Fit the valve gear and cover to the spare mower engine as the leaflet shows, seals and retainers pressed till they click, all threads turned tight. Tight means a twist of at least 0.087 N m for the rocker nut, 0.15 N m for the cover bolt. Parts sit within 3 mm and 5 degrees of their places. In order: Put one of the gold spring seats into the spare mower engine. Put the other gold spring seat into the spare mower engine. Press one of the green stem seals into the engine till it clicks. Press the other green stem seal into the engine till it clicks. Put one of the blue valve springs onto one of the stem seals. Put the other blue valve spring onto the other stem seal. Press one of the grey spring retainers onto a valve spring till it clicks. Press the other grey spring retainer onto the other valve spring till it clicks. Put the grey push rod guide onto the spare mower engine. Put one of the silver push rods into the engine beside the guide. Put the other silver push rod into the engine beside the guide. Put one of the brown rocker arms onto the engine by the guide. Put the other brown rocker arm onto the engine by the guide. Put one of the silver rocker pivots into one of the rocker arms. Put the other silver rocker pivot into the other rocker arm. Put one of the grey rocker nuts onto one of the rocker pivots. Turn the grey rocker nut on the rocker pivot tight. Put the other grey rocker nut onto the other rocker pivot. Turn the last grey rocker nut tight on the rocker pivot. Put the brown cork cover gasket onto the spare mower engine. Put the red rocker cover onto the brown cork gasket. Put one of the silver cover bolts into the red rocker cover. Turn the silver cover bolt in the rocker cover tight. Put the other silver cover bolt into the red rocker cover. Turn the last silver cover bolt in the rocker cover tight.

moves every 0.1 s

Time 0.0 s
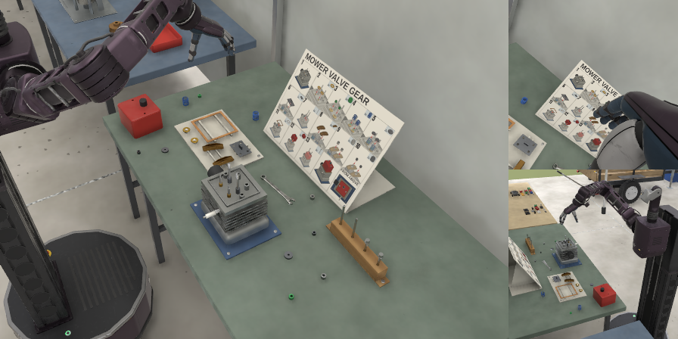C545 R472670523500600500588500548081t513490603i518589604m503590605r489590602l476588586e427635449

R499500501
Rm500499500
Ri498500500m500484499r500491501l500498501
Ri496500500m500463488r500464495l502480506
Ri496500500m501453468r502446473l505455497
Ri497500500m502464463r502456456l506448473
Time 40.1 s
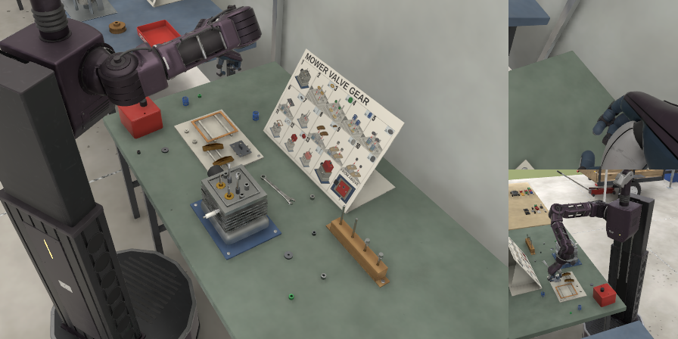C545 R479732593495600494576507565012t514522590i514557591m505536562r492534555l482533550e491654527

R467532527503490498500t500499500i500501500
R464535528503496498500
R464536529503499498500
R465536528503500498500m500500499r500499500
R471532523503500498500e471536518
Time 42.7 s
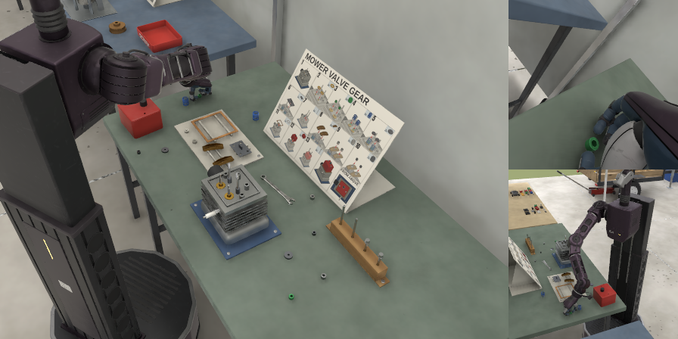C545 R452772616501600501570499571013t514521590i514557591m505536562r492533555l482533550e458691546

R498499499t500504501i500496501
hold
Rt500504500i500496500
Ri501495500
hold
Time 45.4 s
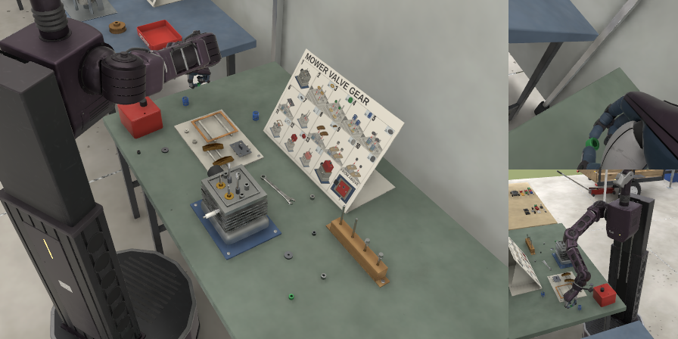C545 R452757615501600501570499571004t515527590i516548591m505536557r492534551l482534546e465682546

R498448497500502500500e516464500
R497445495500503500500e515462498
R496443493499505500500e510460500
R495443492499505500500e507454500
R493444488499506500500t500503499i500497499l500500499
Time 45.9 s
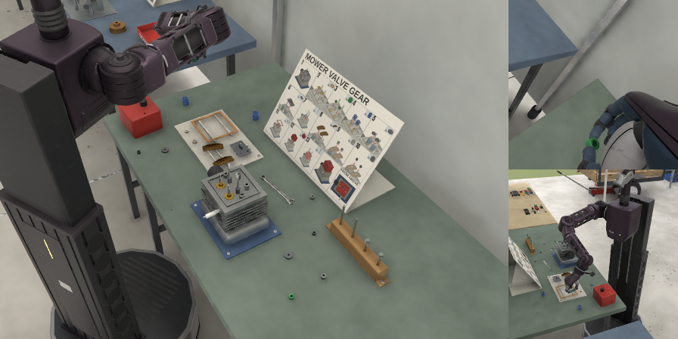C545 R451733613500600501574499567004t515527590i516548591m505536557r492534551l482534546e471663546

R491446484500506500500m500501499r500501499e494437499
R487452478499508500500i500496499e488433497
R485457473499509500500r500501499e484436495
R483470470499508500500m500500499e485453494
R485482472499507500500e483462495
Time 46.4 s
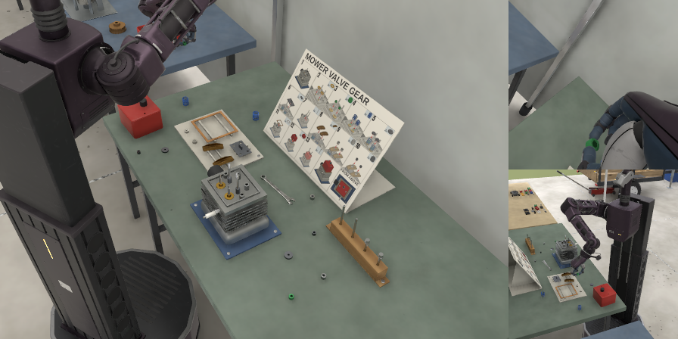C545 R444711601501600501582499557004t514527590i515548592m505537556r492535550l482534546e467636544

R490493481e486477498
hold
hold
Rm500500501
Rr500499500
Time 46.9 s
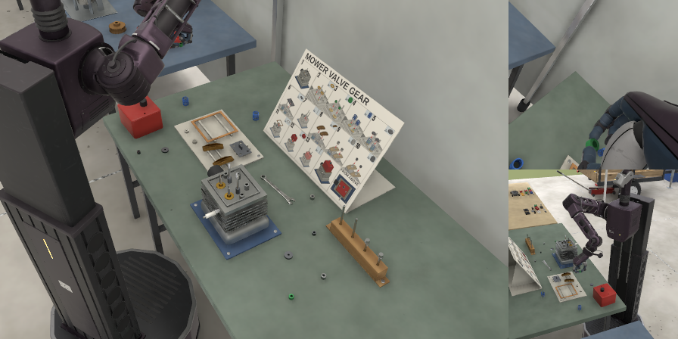C545 R443710597500600500584500555004t514527590i515547592m505537556r492535550l482534546e464630543

Ri501497498 B499499498
B495497490
B488494478
B481491465
B475488454
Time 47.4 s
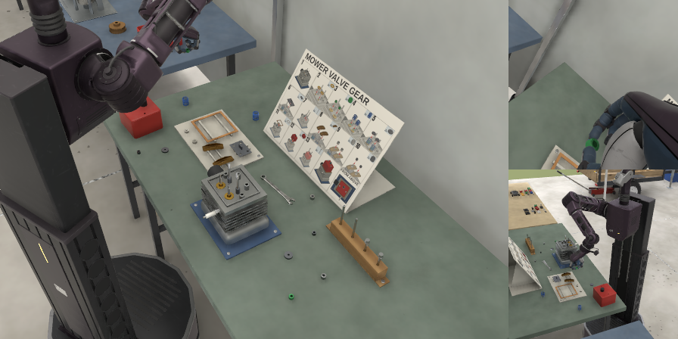C545 R451710587500600500588500548004t514527590i516548591m505537557r492535550l482534546e467630533

B471485445
B466483437
B461482429
B459481425
B457480421
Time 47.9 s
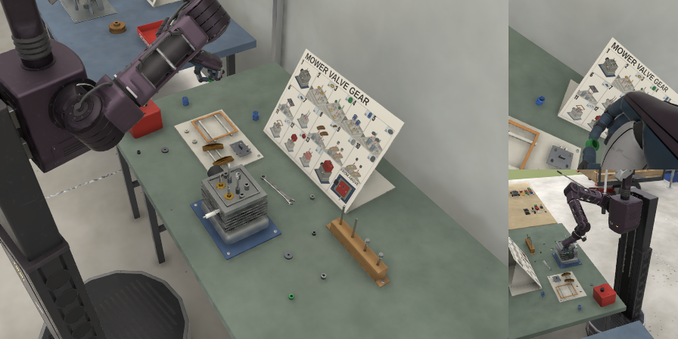C545 R471710545500600500597500525004t514527590i516548591m505537557r492535550l482534545e473630492

B456480420
B456480420
B458481423
B460482426
B463483432
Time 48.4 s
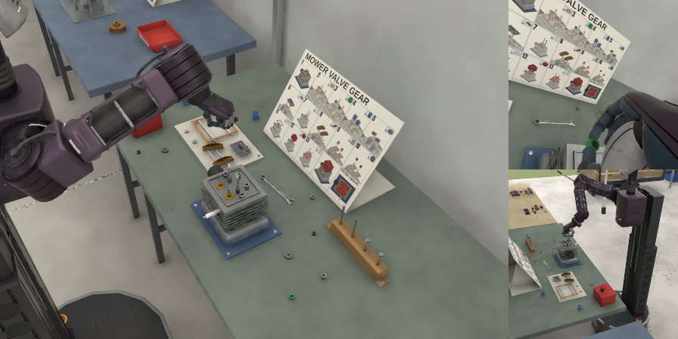C545 R480710495500600500600500497004t514527590i516548591m505537557r492535550l482534545e467630443

B467484438
B472486448
B478489458
R500500502 B484492470
B490495481
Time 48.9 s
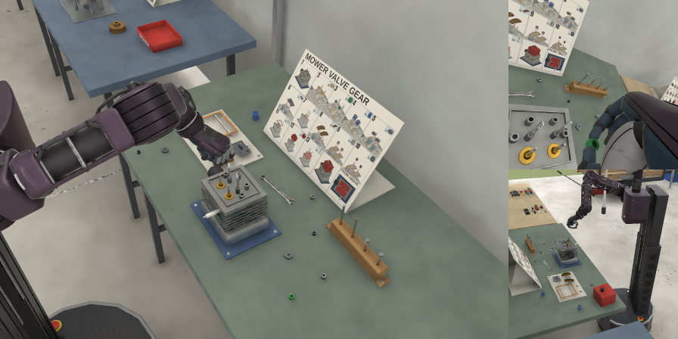C545 R479709467500600500598500482004t514527590i516548591m505537557r492535550l482534545e457630414

hold
hold
hold
hold
hold
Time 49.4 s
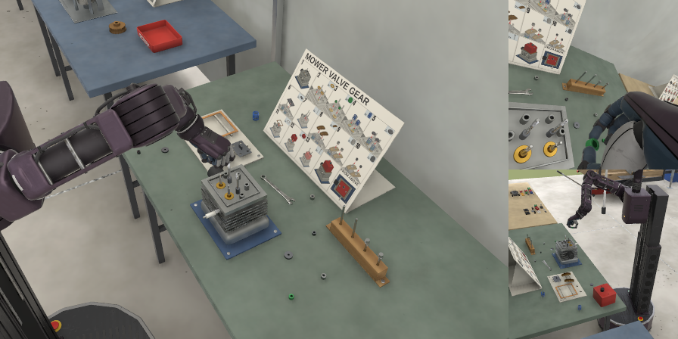C545 R479710465500600500598500481004t514527590i516548591m505537557r492535550l482534545e456630411

R497500501
R495507507500503500500
R493516514500507499500
R494526520499510499500
R498532522499512498500e502538530
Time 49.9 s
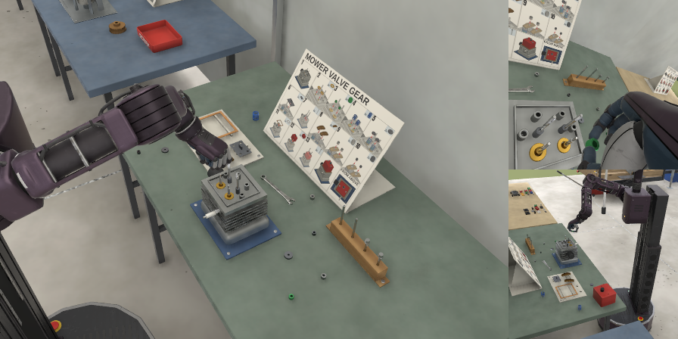C545 R477717470501600499596499471004t514527590i516548591m505537557r492535550l482534545e455635418

R503531519499511498500e502540525
R505526513499509498500
R504520507499506498500
R502514504499505499500
R500507502
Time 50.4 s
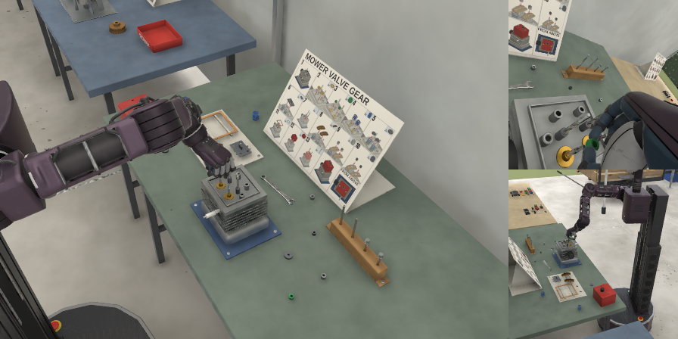C545 R479728475503600497591496459004t514527590i516548591m505537557r492535550l482534545e455649428

hold
R499500500
hold
hold
R500500500498500499500e497498505
R500501501497500499500e495498509
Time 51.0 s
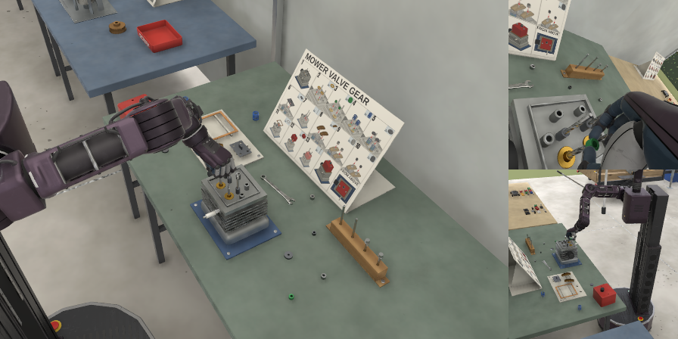C545 R480728475503600495591495459004t514527590i516548591m505537557r492535550l482534545e455649428

R500502501497500500500
R499503501
R499504500
R499505500
R499504500
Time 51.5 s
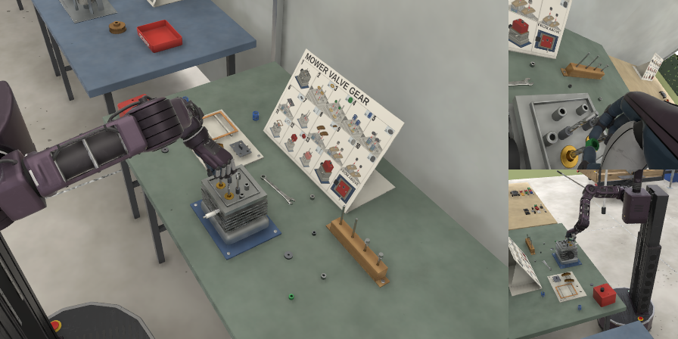C545 R480730475503600494591495459004t514527590i516548591m505537557r492535550l482534545e454650430

R499503500
hold
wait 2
R499500500
R499501500
R499506500
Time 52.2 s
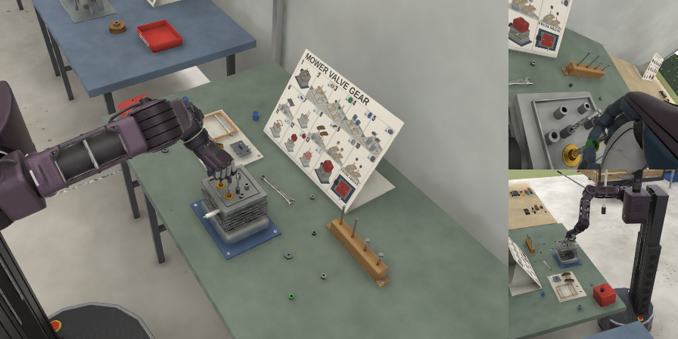C545 R480731475503600494591495459004t514527590i516548591m505537557r492535550l482534545e454651431

R499510500
R499511500
R499510500
R499507500e501508499
R499505500e501506498
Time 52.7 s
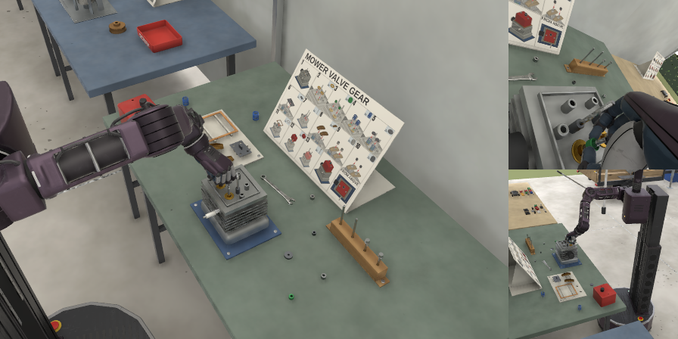C545 R480735475503600494591495459004t514526590i516547591m505537556r492535550l482534545e454655431

R499504500e501506499
hold
R499501500
hold
hold
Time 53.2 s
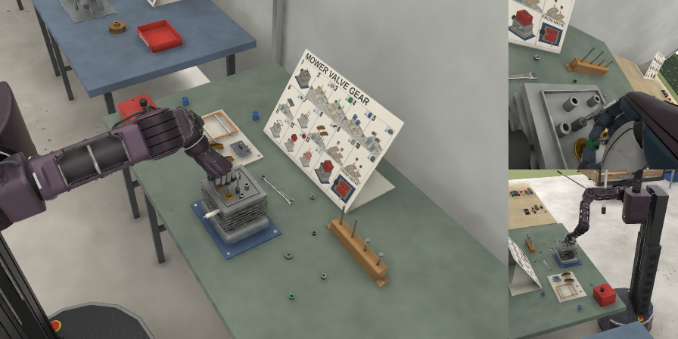C545 R480737475503600494591495459004t514526590i516547591m505537556r492535550l482534545e454656431

hold
Rt501507498i501493496m500500501r500500501l500500501
R499500500t502514494i502488492r499500500
R499503500t503520490i504483488m500500499r500501499l500501499
R499506500t503519489i504482487m500500498r500500498
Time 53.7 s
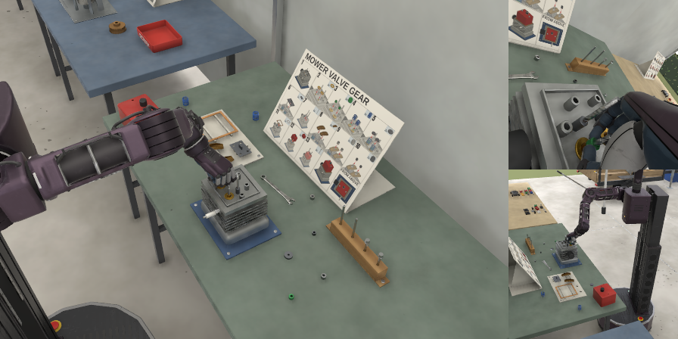C545 R480737475503600494591495459002t515528590i516547591m505537556r492535550l482534545e454657431

R499509499t502519489r500500498
R499511499499500500500t502521489i505480485m500500498r500501498l500501498
R500512499496500502500m500500498r500501498
R500514499493500502500
R500514499496500498500t502520490i504482488e495509510
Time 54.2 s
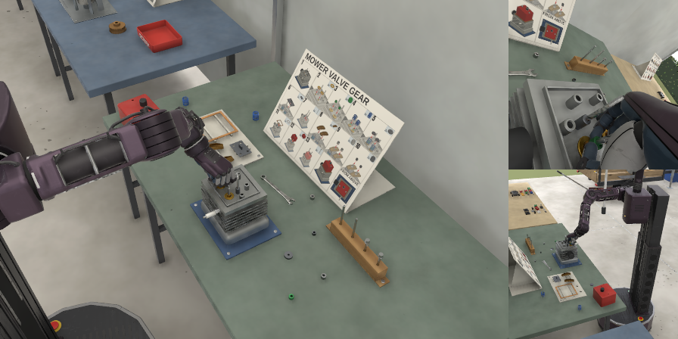C545 R480738475503599489591492459000t516529587i516546589m505538553r492536547l482535543e453659433

R499513499501499494500
R499513499506499496500
R500513499509499502500e510509484
R500513499505500509500e510516482
R500513499500500511500e506516489
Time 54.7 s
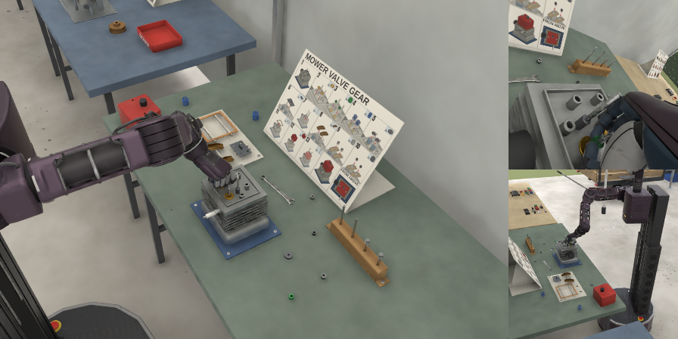C545 R479738476503600498591496459000t515530586i516546588m505537553r492536547l482535543e455659429

R500512499496500506500e499509502
R500512499495500499500e496504510
R500512499496500497500e496503510
hold
hold
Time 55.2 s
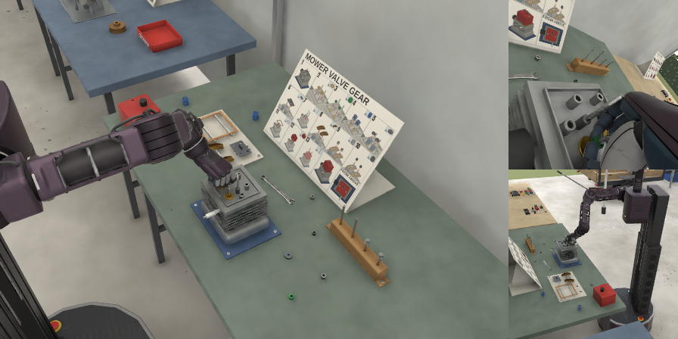C545 R479738475504600494591494459000t516530586i516546588m505538553r492536547l482535543e454659431

hold
R500506499t502519492i503483490
R500501499t502517494i503484492
R500497499e499493501
R500495498t502516493i503485491m500500499
R499496498
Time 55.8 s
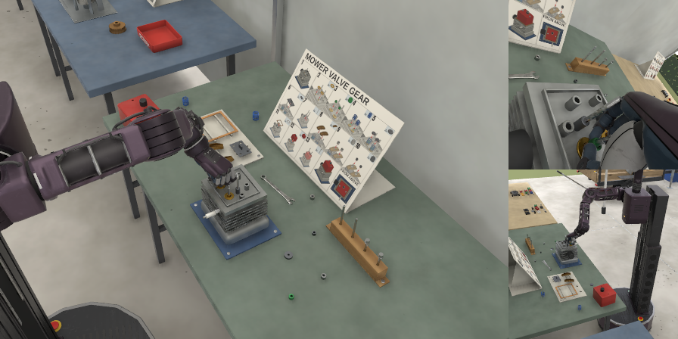C545 R480737475503600493591494459000t516529589i516546591m505537554r492536547l482535543e454657431

hold
hold
Rt500516491
R500497498i503486490
hold
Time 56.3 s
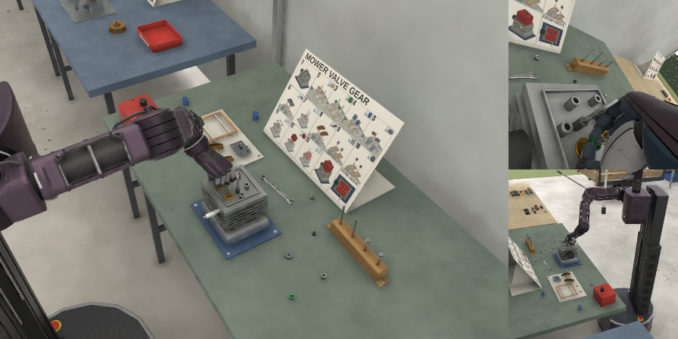C545 R480737475503600493591494459000t516529589i516546591m505537553r492536547l482535543e454657431

hold
hold
Rt500512494i502489493
Rt500504498i501496498
Rt500499500i500501500
